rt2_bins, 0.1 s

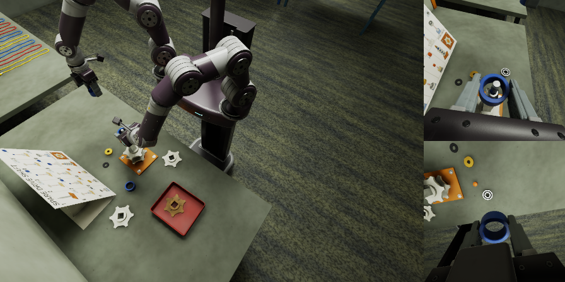R 325 -395 314, 0 1 -100, -3 -100 -1, 47. L 391 -164 258, -2 -82 -57, -100 2 0, 47. Base. Camera 585 408 1001, -45 -27 -85, -57 82 4

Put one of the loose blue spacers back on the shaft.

0 128 128 128 128 128 128 155 128 128 124 128 128 128 154 128 128 128
